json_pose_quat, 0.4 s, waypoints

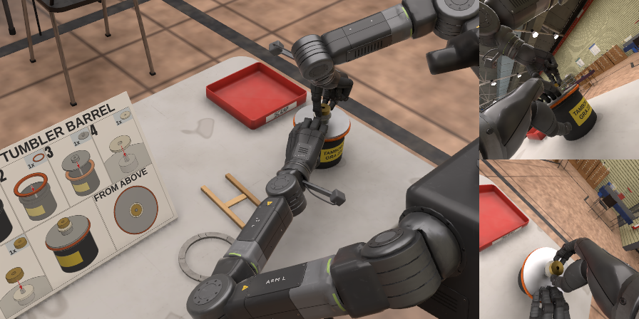R 544 -138 143, 1 1 -100, 20 -98 -1, 27, tips 14 25 124, 24 68 125, 6 67 125, -10 43 56, -22 42 51. L 501 -82 85, 40 -69 -60, -29 53 -80, 61, tips 15 -9 125, 21 -85 125, 4 -85 125, -12 -85 122, -27 -87 109. Base. Camera -256 828 1062, 56 -50 -66, -66 -75 1
{"right": {"position": [0.544, -0.138, 0.143], "rotation": [0.003, -0.995, -0.101, -0.003], "gripper": 0.027, "thumb": [0.014, 0.025, 0.124], "index": [0.024, 0.068, 0.125], "middle": [0.006, 0.067, 0.125], "ring": [-0.010, 0.043, 0.056], "little": [-0.022, 0.042, 0.051]}, "left": {"position": [0.501, -0.082, 0.085], "rotation": [0.121, -0.226, 0.867, -0.428], "gripper": 0.061, "thumb": [0.015, -0.009, 0.125], "index": [0.021, -0.085, 0.125], "middle": [0.004, -0.085, 0.125], "ring": [-0.012, -0.085, 0.122], "little": [-0.027, -0.087, 0.109]}, "base": [0.000, 0.000, 0.000]}

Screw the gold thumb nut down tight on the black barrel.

{"right": {"position": [0.545, -0.139, 0.141], "rotation": [0.001, -1.000, 0.008, 0.003], "gripper": 0.025, "little": [-0.021, 0.041, 0.051]}, "left": {"position": [0.502, -0.082, 0.065], "rotation": [0.107, -0.235, 0.875, -0.409], "gripper": 0.045, "index": [0.021, -0.076, 0.126], "middle": [0.005, -0.057, 0.118], "ring": [-0.012, -0.085, 0.121]}}
